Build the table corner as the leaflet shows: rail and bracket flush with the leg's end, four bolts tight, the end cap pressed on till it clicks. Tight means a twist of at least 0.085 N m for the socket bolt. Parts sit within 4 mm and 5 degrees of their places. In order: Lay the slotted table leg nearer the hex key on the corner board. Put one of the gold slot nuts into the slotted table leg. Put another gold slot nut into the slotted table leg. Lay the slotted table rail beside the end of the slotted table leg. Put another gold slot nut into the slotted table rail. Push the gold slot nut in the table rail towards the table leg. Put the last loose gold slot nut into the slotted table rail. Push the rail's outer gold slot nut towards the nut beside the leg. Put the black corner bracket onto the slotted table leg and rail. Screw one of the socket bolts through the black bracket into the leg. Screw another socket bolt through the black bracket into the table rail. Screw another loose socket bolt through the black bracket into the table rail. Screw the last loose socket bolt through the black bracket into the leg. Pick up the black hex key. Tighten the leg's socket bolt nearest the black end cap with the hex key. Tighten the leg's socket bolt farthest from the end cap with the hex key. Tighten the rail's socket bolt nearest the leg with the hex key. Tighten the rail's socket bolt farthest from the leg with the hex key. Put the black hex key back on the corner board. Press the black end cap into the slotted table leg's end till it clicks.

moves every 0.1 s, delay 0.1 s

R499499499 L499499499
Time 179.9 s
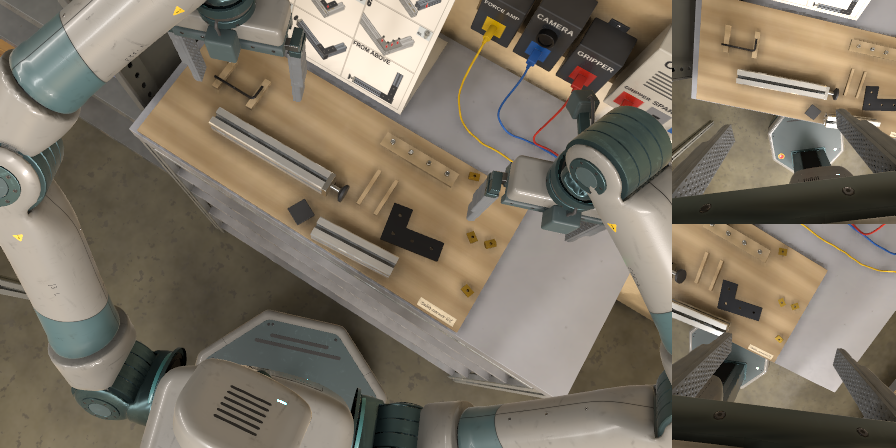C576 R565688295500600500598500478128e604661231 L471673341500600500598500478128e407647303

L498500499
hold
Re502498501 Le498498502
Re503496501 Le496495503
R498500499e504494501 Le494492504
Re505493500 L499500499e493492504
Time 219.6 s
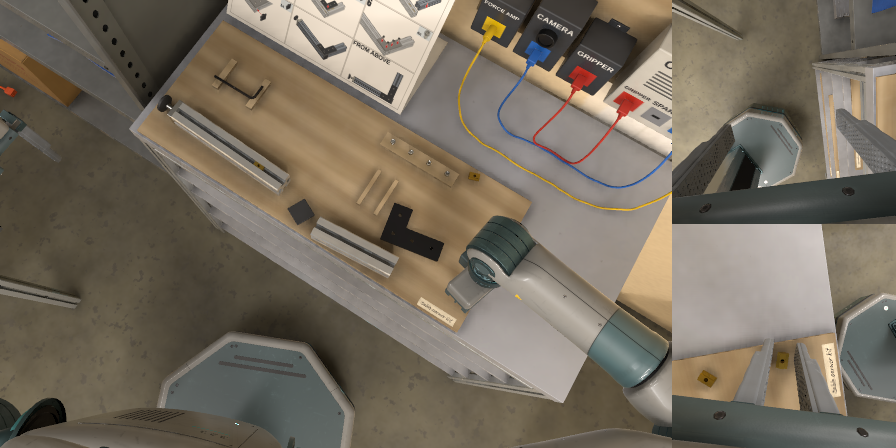C576 R563750275511598486422500437027e611674221 L379709314500600500556500583128e304673291

hold
R500499499500500500473
hold
hold
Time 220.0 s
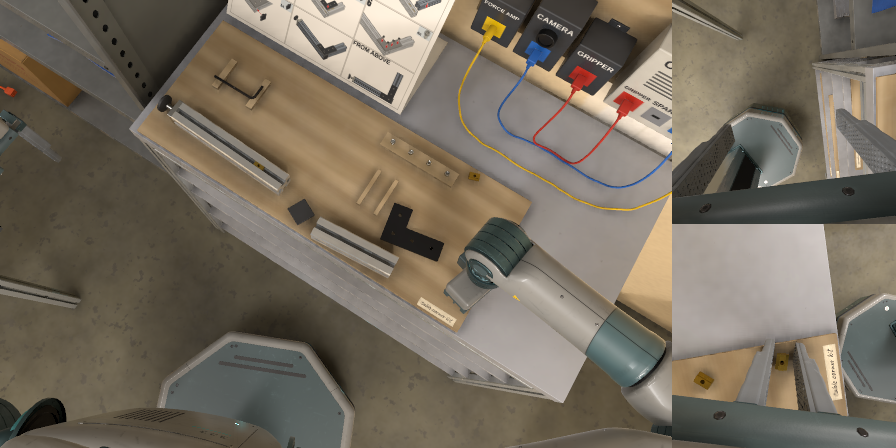C576 R563750275511598486422500437014e611675221 L379709313500600500556500583128e304673291

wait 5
R499499500
hold
hold
hold
R499493499
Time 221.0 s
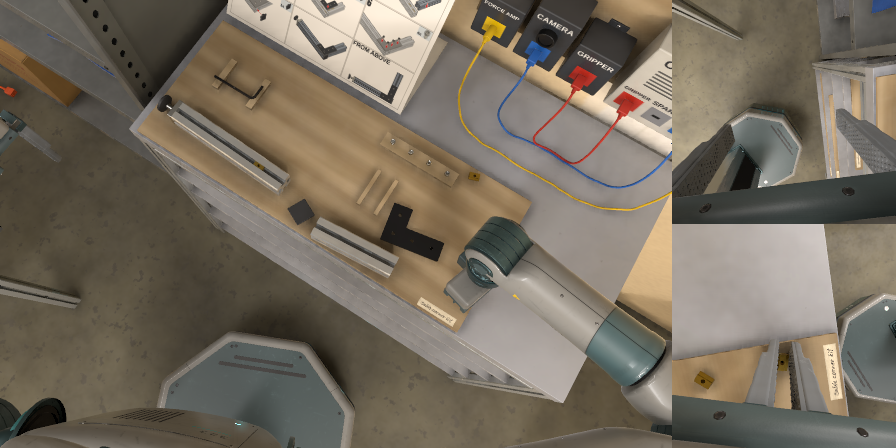C576 R563750276511598486422500437014e611674221 L379709314500600500556500583128e304673291

R498486500
R492475503501499500500
R484469508501499501500
R470471516501497501500
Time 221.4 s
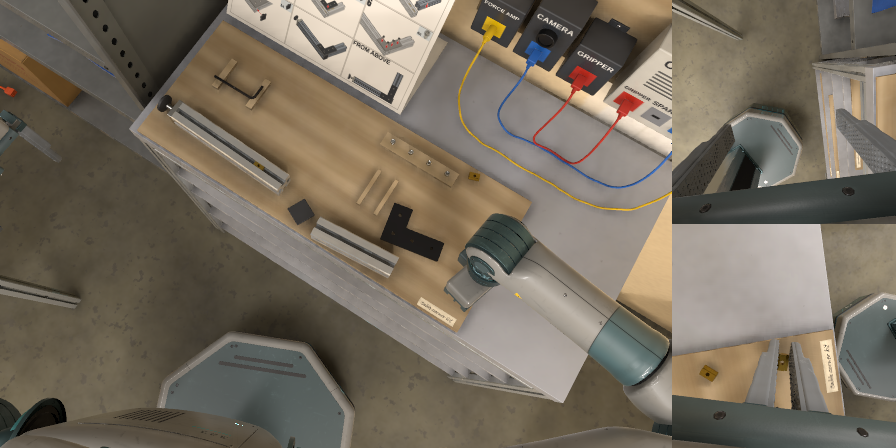C576 R561744277511599487423500436014e611673223 L379709313500600500556500583128e304673291

R457479524502496502500e487483548
R447489529502495502500
R443495532503495503500
R440498533503494504500
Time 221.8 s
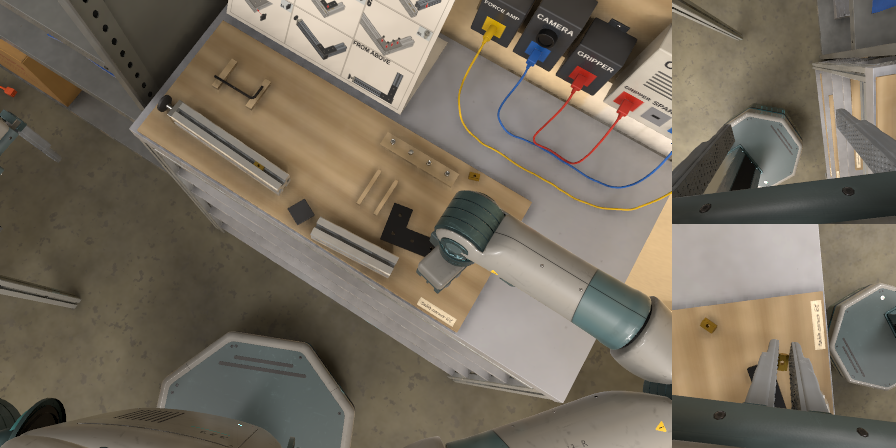C576 R545738286510599490426500433014e606667241 L379709314500600500556500583128e304673291

R440499534504494504500e470493561
R440499534504494504500e467492559
R440500533504494504500
R440500534504494504500
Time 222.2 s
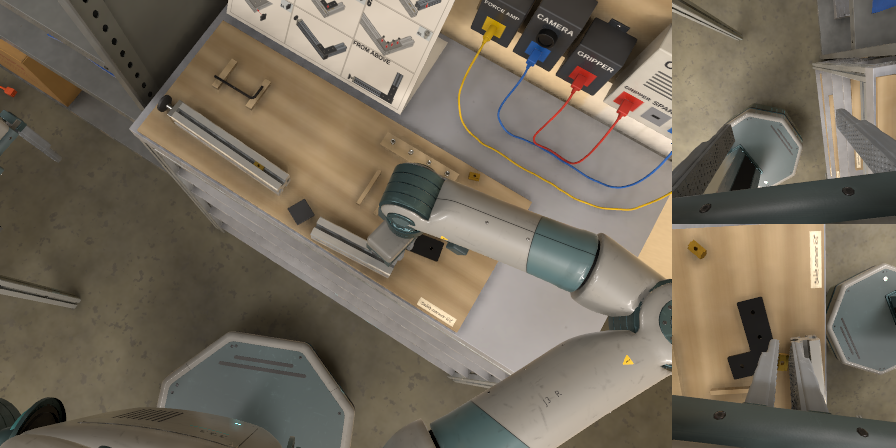C576 R525738298506600494431500427014e595665262 L379709314500600500556500583128e304673291

R440500534504495504500
R440499534504495504500e459499548
R440499534503494504500e458499545
R441499533503494504500e456500542
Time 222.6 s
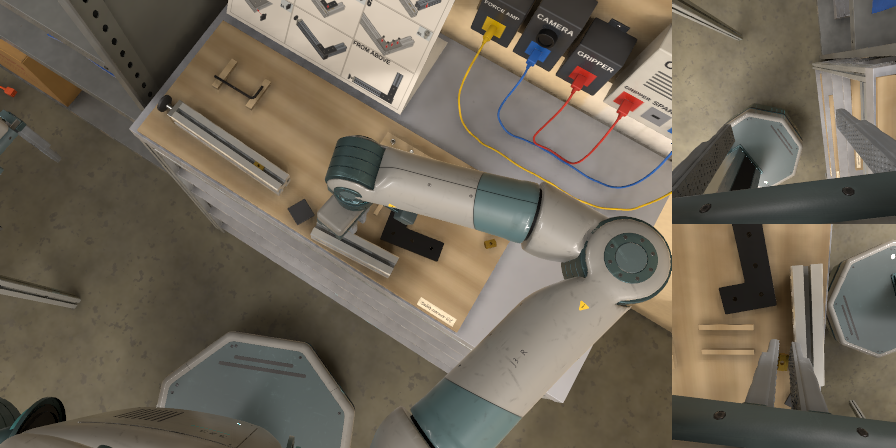C576 R504738310503600498436500423014e581664279 L378709314500600500556500583128e304673291

R442500532503494504500e457503538
R450500528503495504500e461503531
R459501523503496503500
R473505515
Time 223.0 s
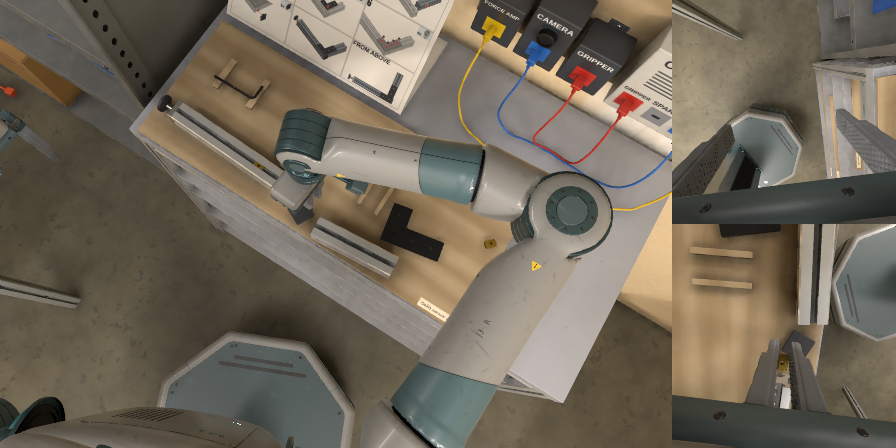C576 R486739321499600500441500419014e567665291 L378709314500600500556500583128e304673291

R485509508502499502500
R495508503
hold
hold
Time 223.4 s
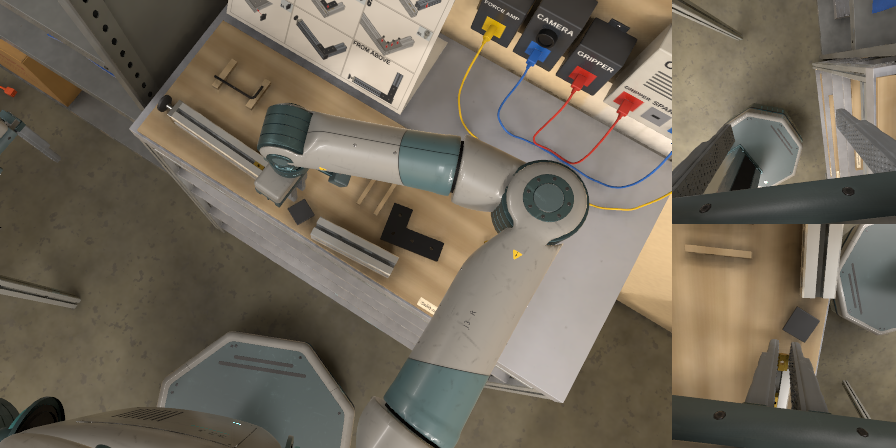C576 R482741323497600502442500419014e564667293 L378709314500600500556500583128e304673290

hold
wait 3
R502499499
hold
hold
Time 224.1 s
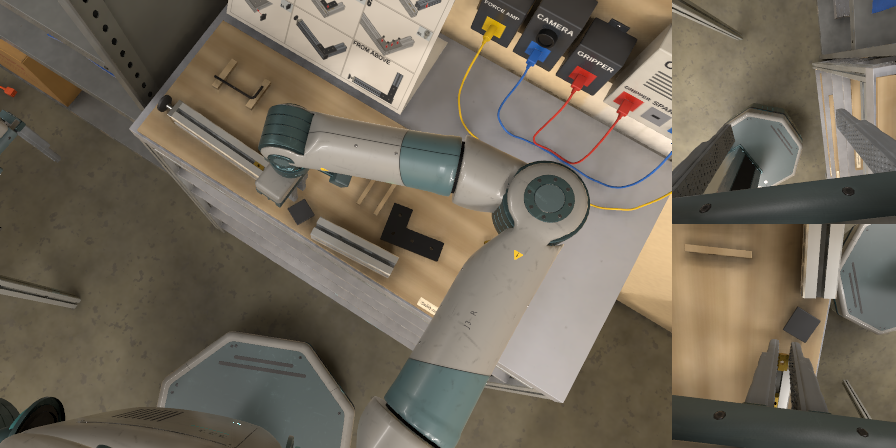C576 R483741323497600502442500419014e564667293 L378709314500600500556500583128e304673290

hold
R500504499501499499500
R500508499502499499500
R499509500502499499500
R498507501502500499500
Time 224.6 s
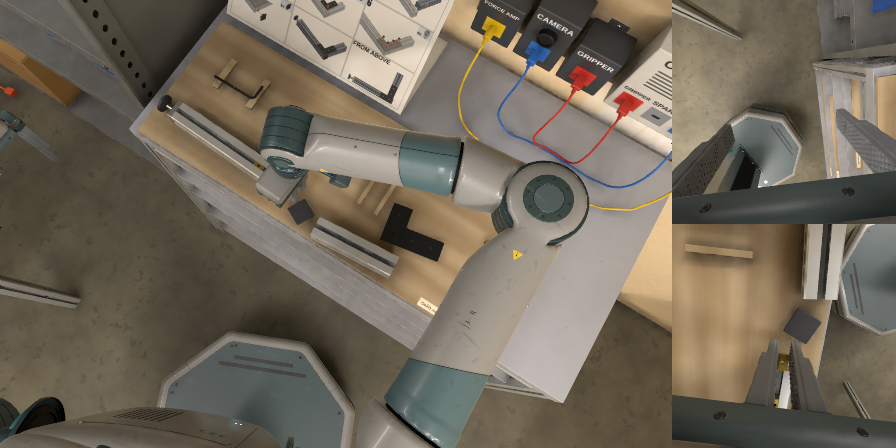C576 R483743324498600503442502418014e564668294 L378709314500600500556500583128e304673290

R498504501
hold
R500501500500500499500
R500500499498500498500
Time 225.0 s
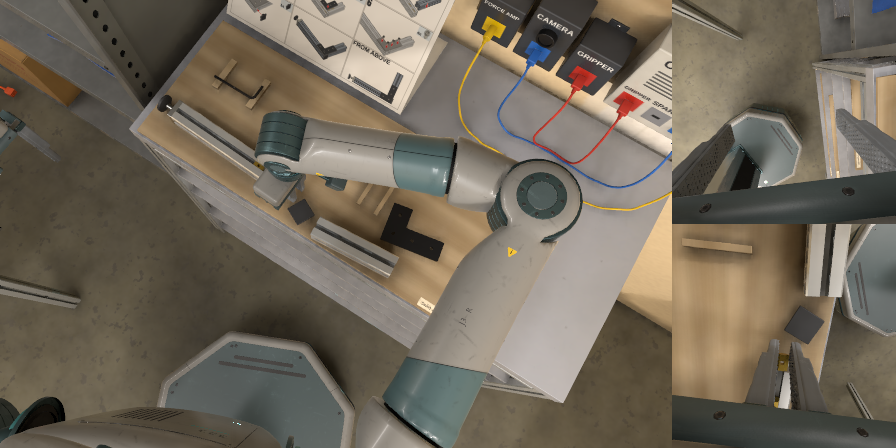C576 R482745324499600504442503418014e563668295 L378709314500600500556500583128e304673290

R500499499495500494500
R499498500492500489500
R498497501492500488500
R497498502494500490500
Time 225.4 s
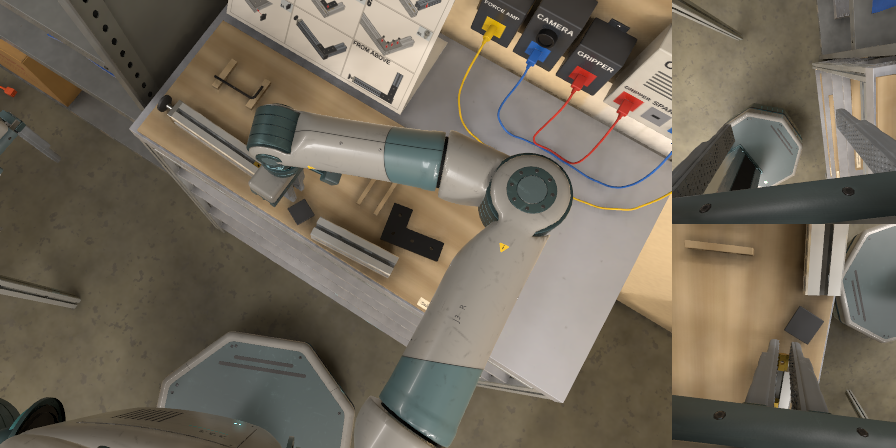C576 R482744324507600498443502418014e555666299 L378709313500600500556500583128e304673290

R496498502496500493500
R496499502497500495500
R498499501
hold
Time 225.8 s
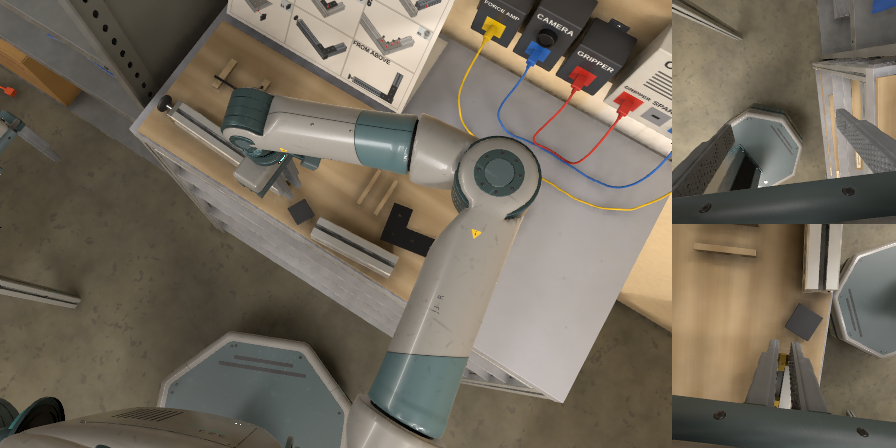C576 R480744325515599492443503418014e549665302 L378709314500600500556500583128e304673291

hold
hold
R501500499500500500516
hold
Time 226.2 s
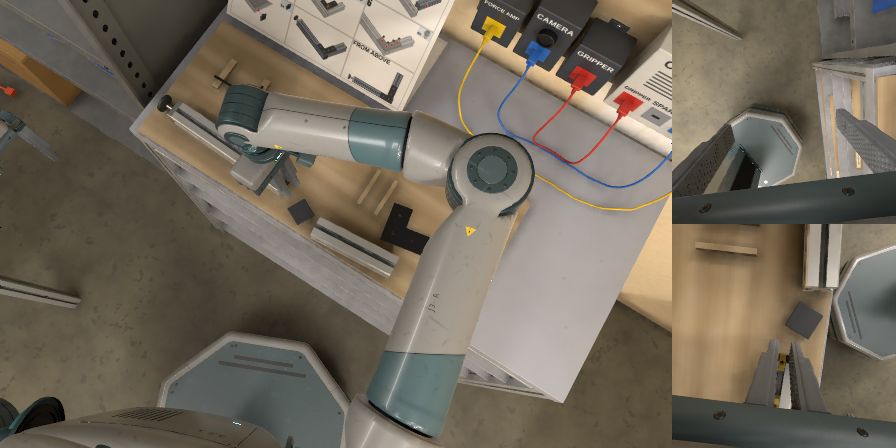C576 R480744326516598492443503418015e548665302 L378709314500600500556500583128e304673291

hold
hold
R501499498502500501500
R502499497505499501500
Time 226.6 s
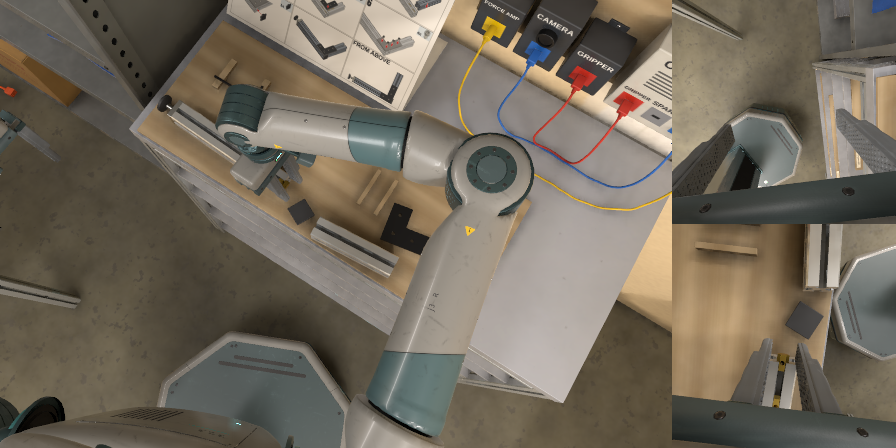C576 R480744326516598492443503418030e548665302 L378709314500600500556500583128e304673291

R503499496510499501500
R504499495516499501500
R503499494520499500500
R503499493522499498500e503490497
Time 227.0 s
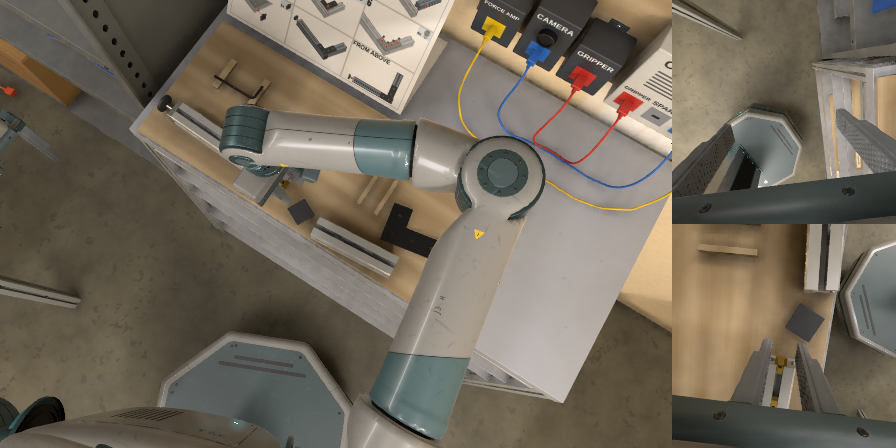C576 R481744324516598508444516419030e552663300 L378709314500600500556500583128e304673291

R500500493521499495500e490489503
R499501493520499492500
R497501493519499490500
R497500494518500489500
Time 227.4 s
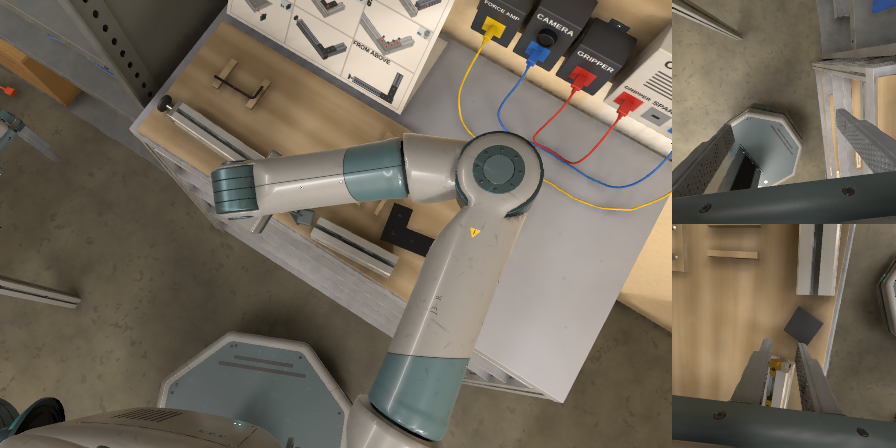C576 R481744322523592532447539425030e547660302 L378709314500600500556500583128e303673290

R497499496514500491500
R497499498508500494500
R496499500504500497500
R495499503
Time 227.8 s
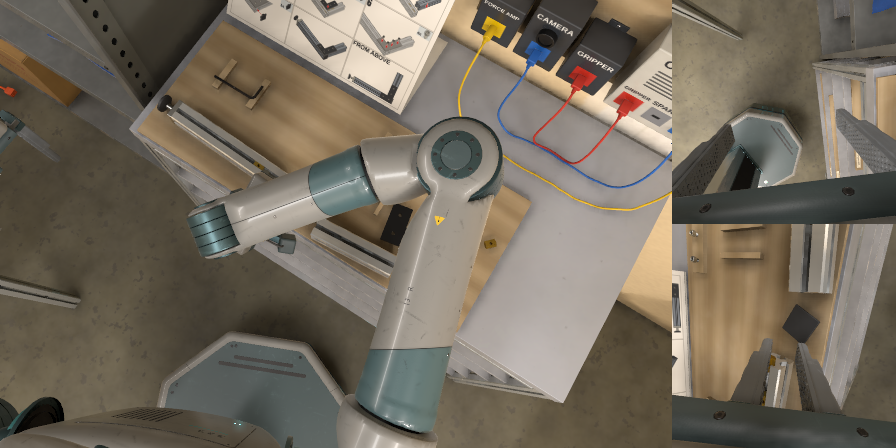C576 R479744322531585543451553431030e538659305 L378709314500600500556500583128e304673291

R494498504
R494498504
R495499502
hold
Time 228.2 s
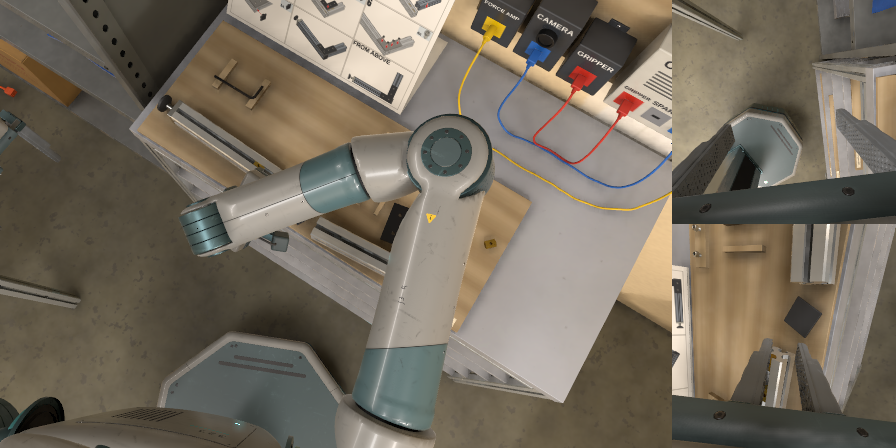C576 R477744323531585543451553431030e535659306 L378709314500600500556500583128e304673291

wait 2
R500499500
R498499501
R497499502
R497499502
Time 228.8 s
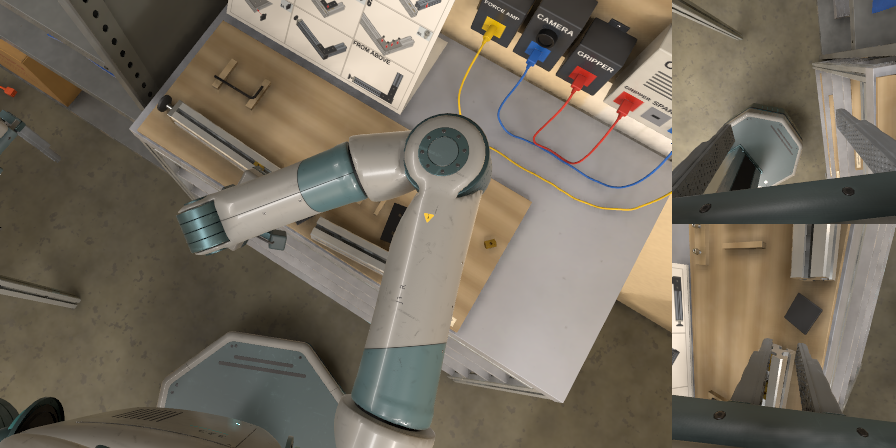C576 R476744324531585543451553431030e534659306 L378709314500600500556500583128e304673291

hold
hold
hold
hold
R501494498
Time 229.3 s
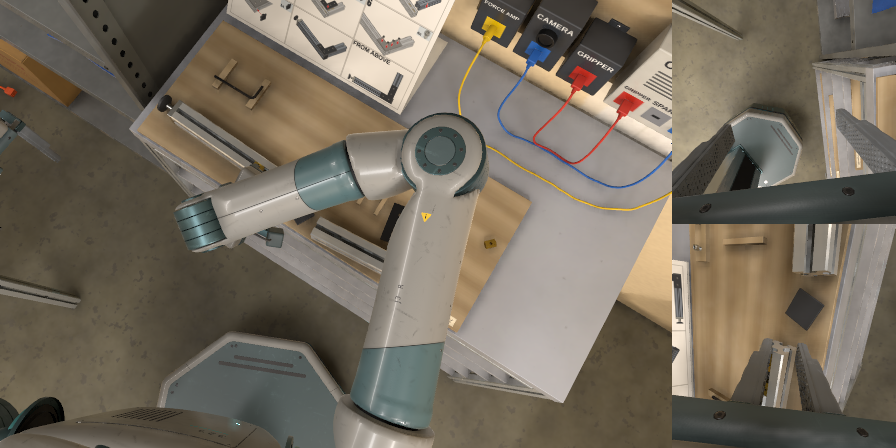C576 R476744324531585543451553431030e534660306 L378709314500600500556500583128e304673291

R502489498
R502485498
R504484497499500501500
R509484492496499503500
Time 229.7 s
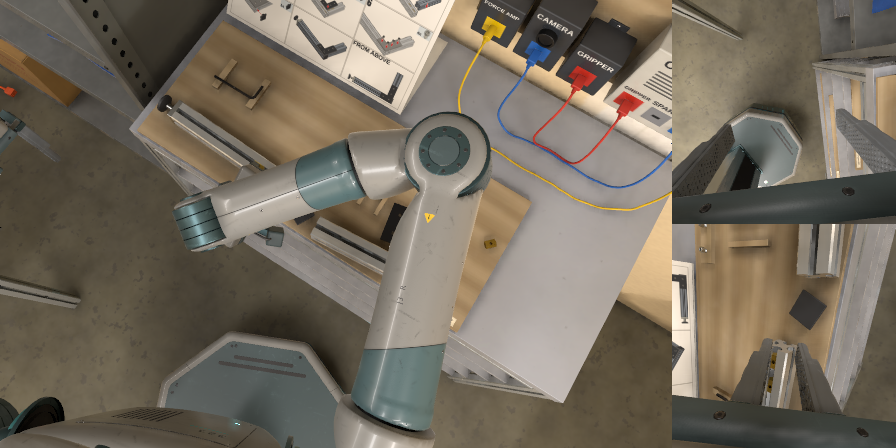C576 R476740324531585543451553431030e535657305 L378709314500600500556500583128e304673291

R517483487493498505500
R527488478489497507500e552491479
R536493472486496510524
R541498467483496511500
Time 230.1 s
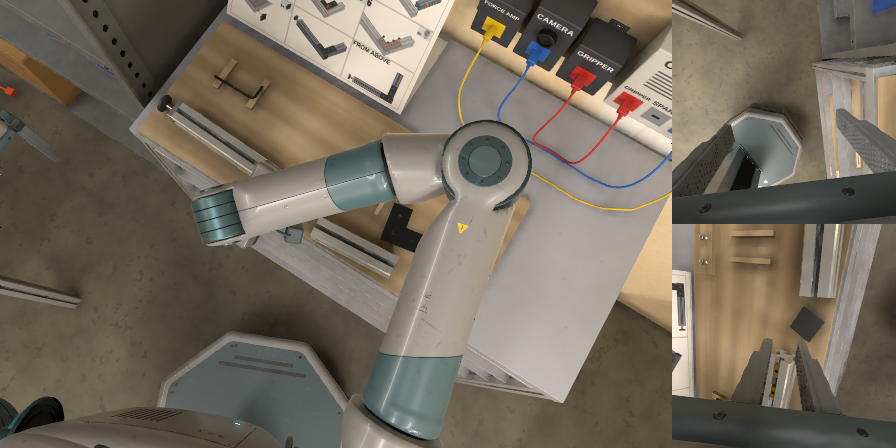C576 R483736318523591534450541424036e550654299 L378709314500600500556500583128e304673291

R543499466481496511500
R543500465481495511500
R542500466481495511500
R539500468483496510500
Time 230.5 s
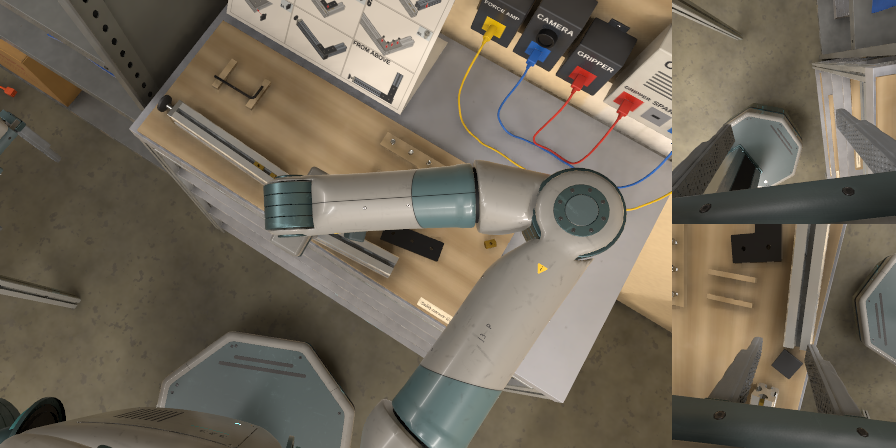C576 R498736307508599515450517415054e575658284 L378709314500600500556500583128e304673290

R533502473485497508500e543513461
R523506481489498505500e527509474
R513509489
R506508495497499501500
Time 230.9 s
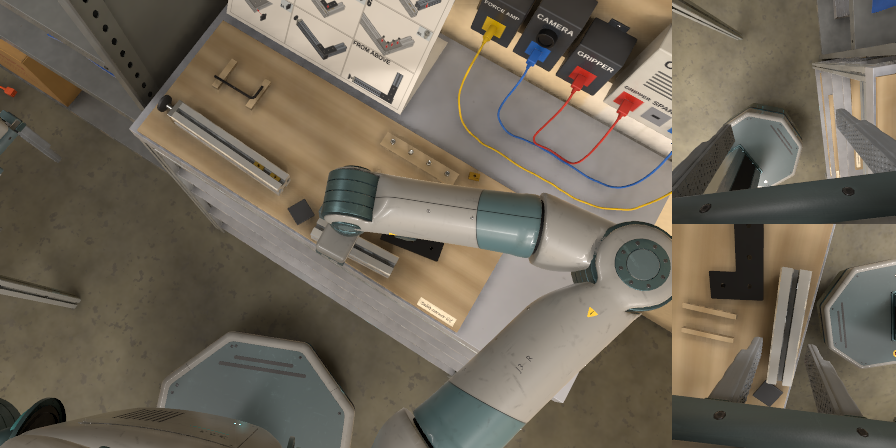C576 R507738299500600501452501412054e587662273 L379709313500600500556500583128e304673290

hold
hold
hold
R500504499
R500508499
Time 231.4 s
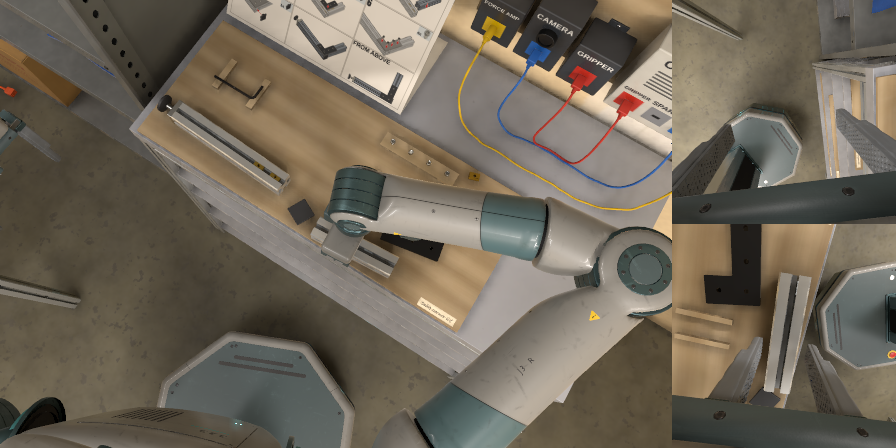C576 R507739299500600500453500412054e587663272 L378709314500600500556500583128e304673291

R500514499
R500517499
R500517499
R500514499
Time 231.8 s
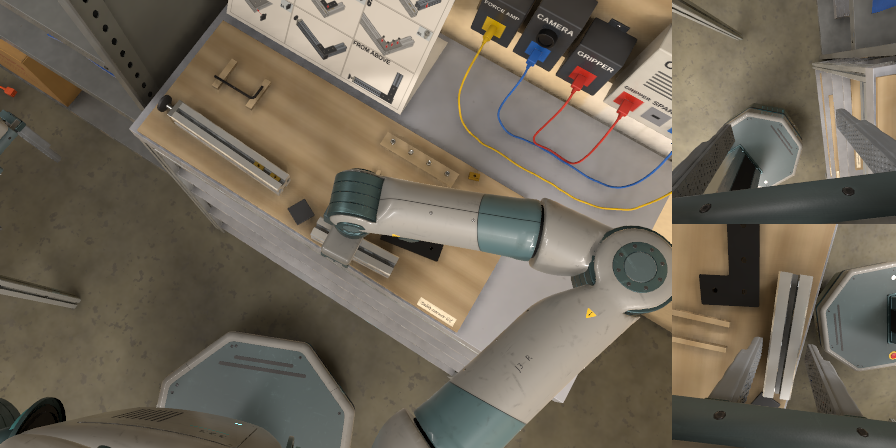C576 R507744299500600500453500412054e587666273 L378709314500600500556500583128e304673291

R500509499
hold
hold
R500500499500500500460
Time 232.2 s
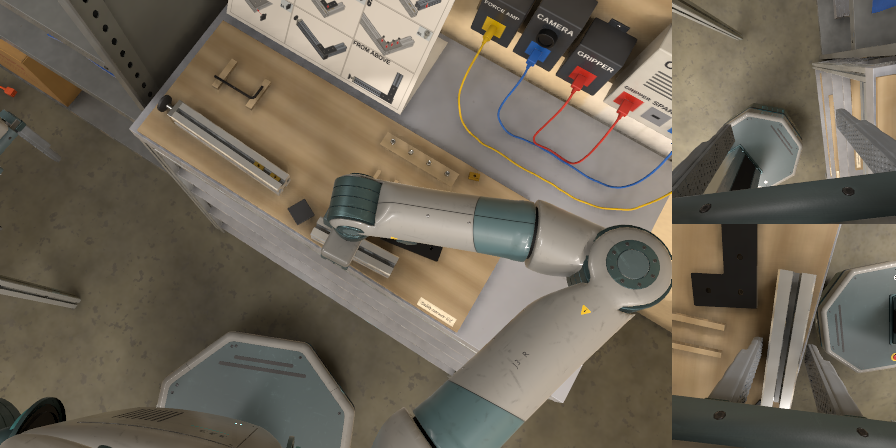C576 R507747299500600500453500412054e587668273 L378709314500600500556500583128e304673291

R500499499500500500460
R501499499500500500460
R501499499
hold
R500500499501500500463
hold
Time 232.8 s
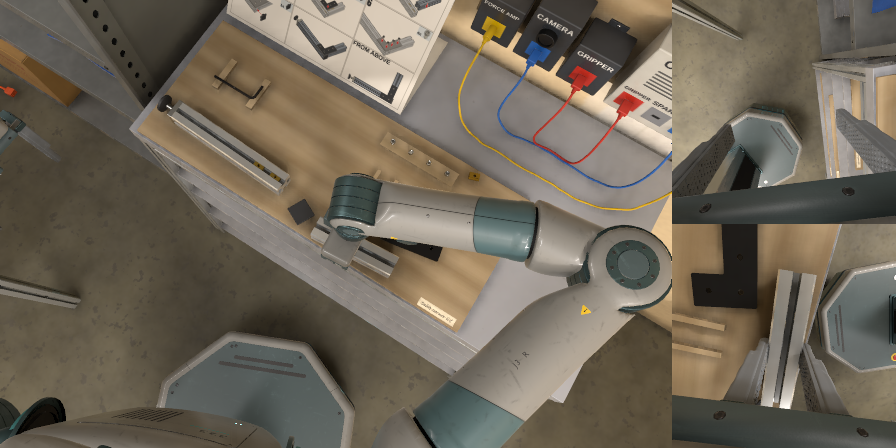C576 R507747299500600500453500412038e587668273 L378709314500600500556500583128e304673291

hold
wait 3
R500493499
R500485499
R500471501500499500500
